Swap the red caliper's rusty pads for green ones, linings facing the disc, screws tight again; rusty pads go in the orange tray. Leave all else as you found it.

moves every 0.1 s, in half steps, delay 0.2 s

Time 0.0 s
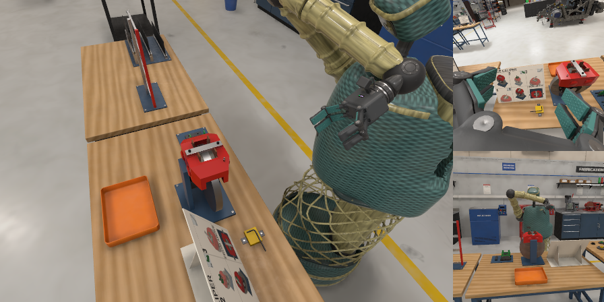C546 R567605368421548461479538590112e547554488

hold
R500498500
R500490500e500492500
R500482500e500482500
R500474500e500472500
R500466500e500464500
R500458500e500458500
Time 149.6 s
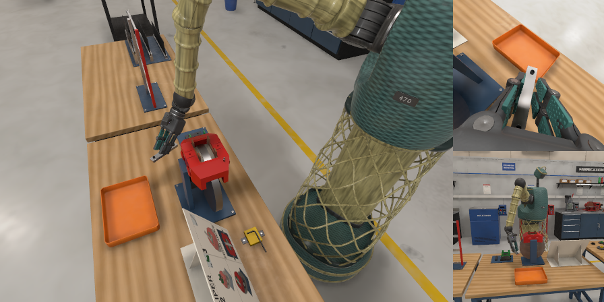C546 R437691433458577452425500566023e490532437

R507606496e490612457
R505588497e504610425
R506564492e510586428
R506540492e509552457
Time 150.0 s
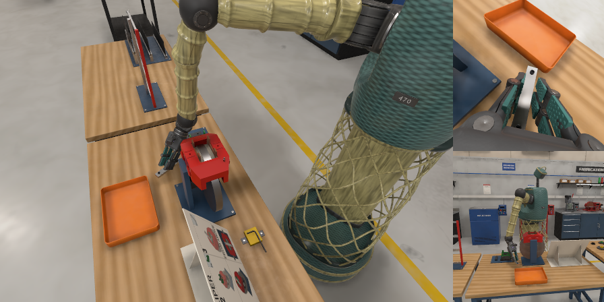C546 R437716433458577452425500566023e486557433

R505518497e505524478
hold
hold
hold
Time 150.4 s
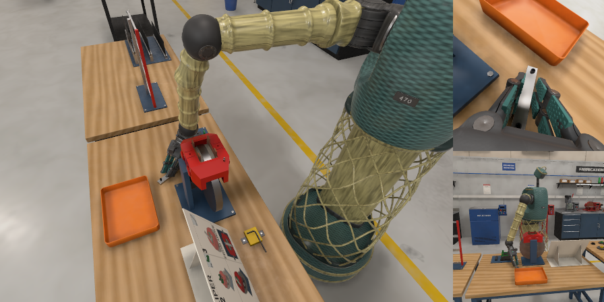C546 R437726433458577452425500566023e487570423

R502502498500500500513
hold
R502500498
hold
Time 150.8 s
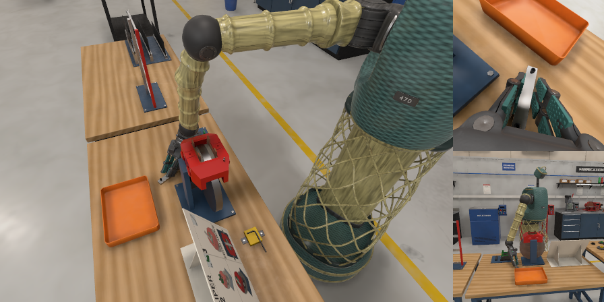C546 R437726432458577452425500566033e487570423

hold
hold
R502484498500500500540
R500466498500500500540
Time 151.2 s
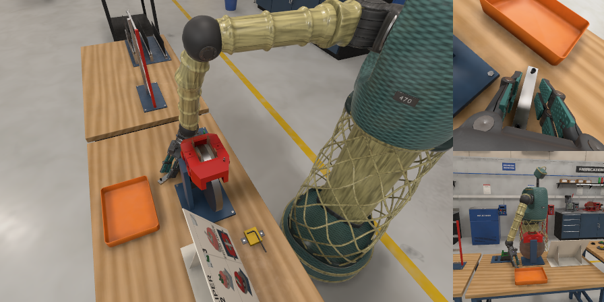C546 R437726432458577452425500566036e487570423

R500440500500500500540e504440499
R502418500500502500540e506420501
R502396500500506500524e514398497
R500380500502508500500e521382495
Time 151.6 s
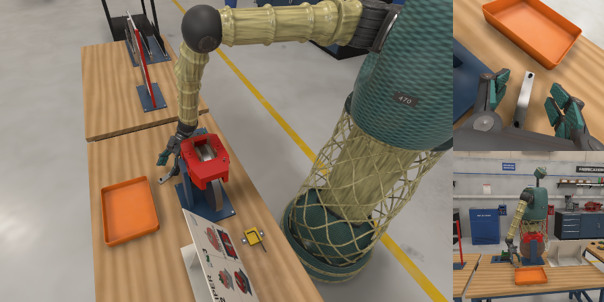C546 R437715432457577452425500566090e488559423

R500376500502510498500e529378493
R500374498502512498500e536378494
R500372500502512498500e542378497
R500372500500512498500e547382500
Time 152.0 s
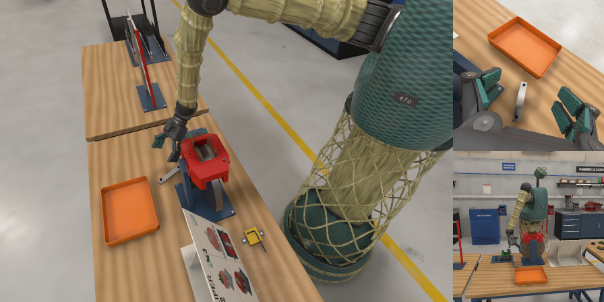C546 R437689432455578456430500572101e494533422

R498370500500512500500e554382502
R502372498502512500500e562384504
R509376494502514498500e570388501
R521378485502514498500e578392493
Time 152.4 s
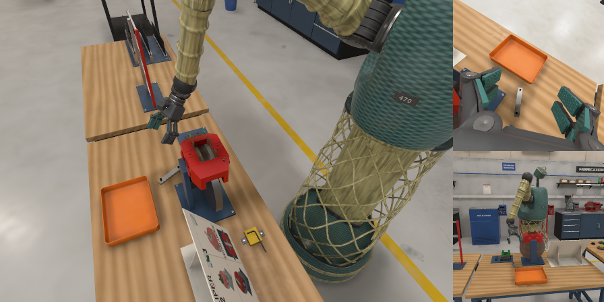C546 R437662432451578461437500578101e506508422

R547394471500514500500e586404474
R572414457500516500500e593418450
R592448444502516500500e592444424
R602476436502514500500
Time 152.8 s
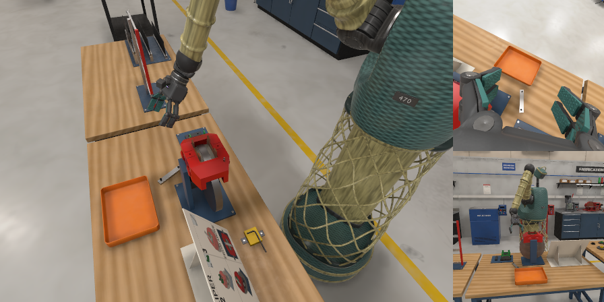C546 R447639427448578466446500584101e524487417

R606498433500512500500
R606504435500510498500e581500398
R603506438500508498500e582502410
R594506444500508500500e582504416
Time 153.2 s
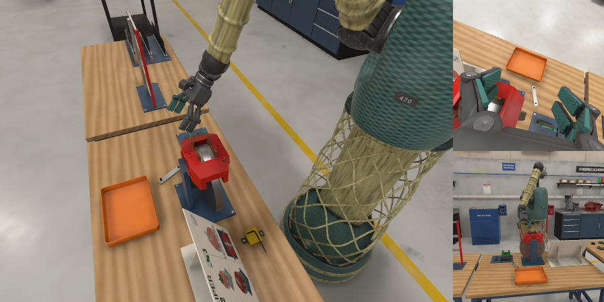C546 R469636414445579472454500589101e543483395

R578512454500508500500e566514430
R558520464
R532540480500502498500
R513556493
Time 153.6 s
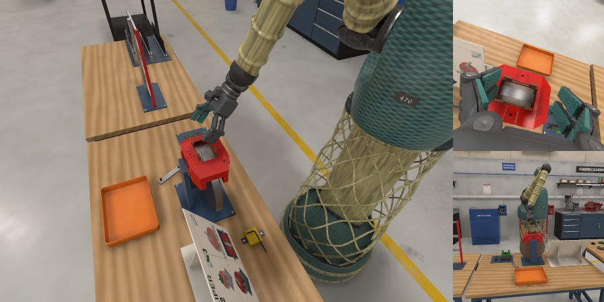C546 R486639404443579475460500591101e558486379

R502552498500500500500
R500538500e477538481
R502520500
hold
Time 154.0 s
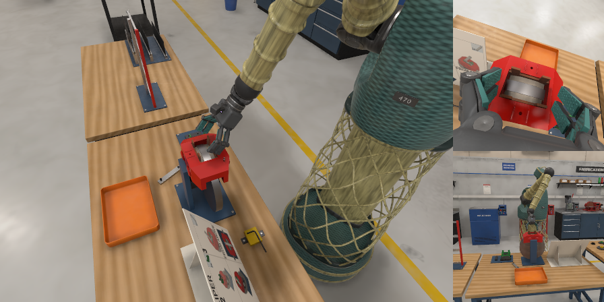C546 R488649403444579476460500592101e554497372

hold
hold
R502500500500500500460
R502498500500500500460
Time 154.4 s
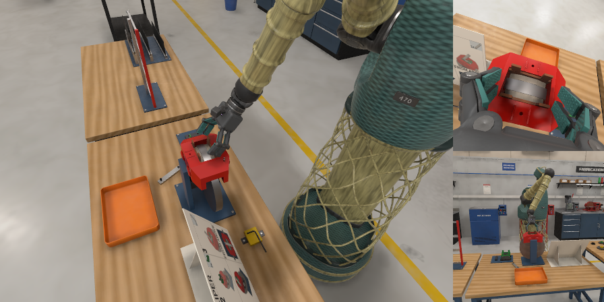C546 R488650403444579475460500592101e553498372

R502498500500500500460
R500500500500500500460
R500498500500500500490
R500498500500500500490
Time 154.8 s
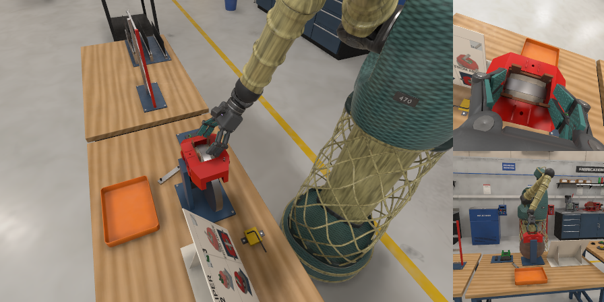C546 R488650403444579476460500592087e553498372

R500498500500500500490
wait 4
R502484500
R502466500
R502440500
R500422500e542420550
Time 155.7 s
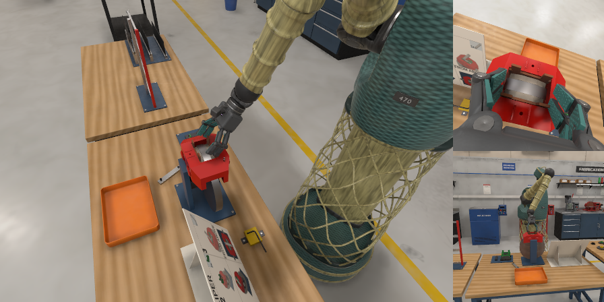C546 R488649403444579476460500592087e554497372

R498408500502500498500
R491406498501500494500
R475426491502500491500
R458452485504500491500
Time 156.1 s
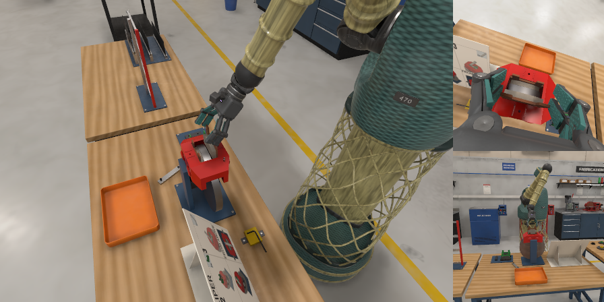C546 R487632403445580476460500592087e565476387

R437478477504500491500e461470581
R420494471502500491500e434488580
R406502466502500491500e414502591
R397502464504500489500e401510606
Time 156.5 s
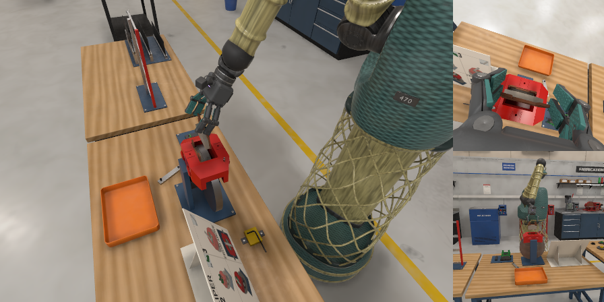C546 R479623400450584479460499592087e562468401

R398500466504500489500e398518613
R405500468502500491500e397530617
R406504466502500491500e395546618
R404508464502500489500e395564606
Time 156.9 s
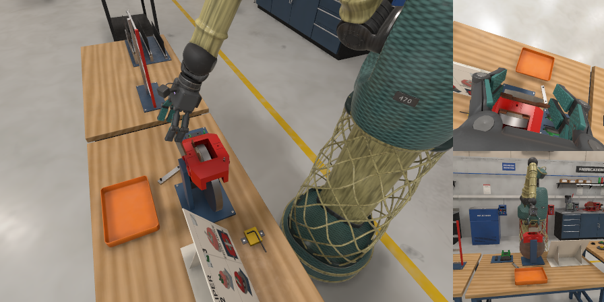C546 R455625391457589482460499592087e536472428

R401520463502500489500e398582583
R403540462502500489500e402596549
R410562465502500491500e410606518
R430586471503500493500
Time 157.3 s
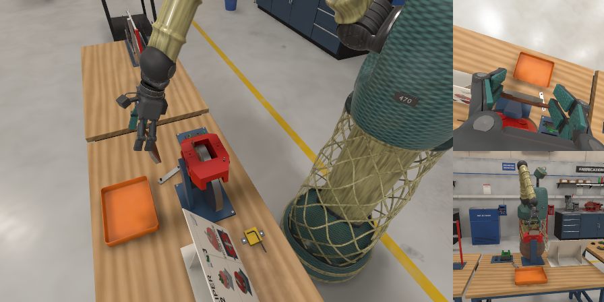C546 R434628383464592485460500592087e513489445

R450602478501500496500
R472606486500500498500
R488604490
R496600493502498500500
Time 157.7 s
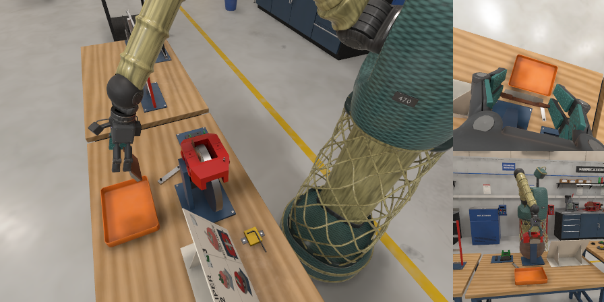C546 R420645378469594487461500592087e502505443

R500596492502498498500
R498596492
R499598496
R499596494
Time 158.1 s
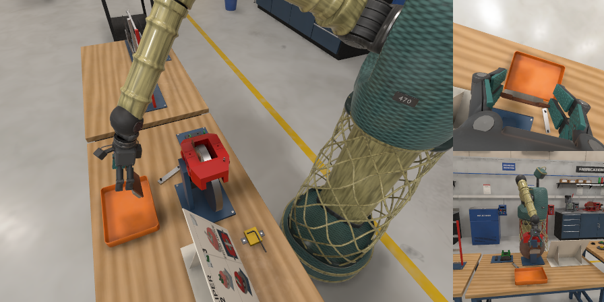C546 R417670377471595487461500592087e493526435

R498592492500500498500
R498588492
R501578494
R503556495
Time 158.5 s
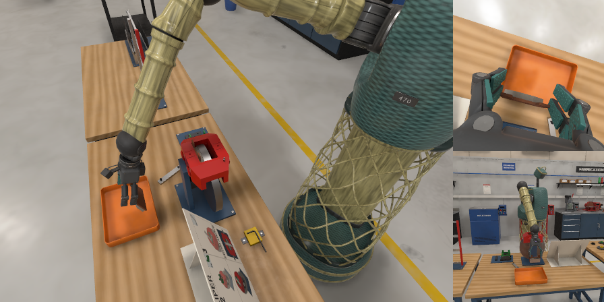C546 R415690377471595488461500592087e489543430

R505534495
R505512495
hold
R504494499502500500500
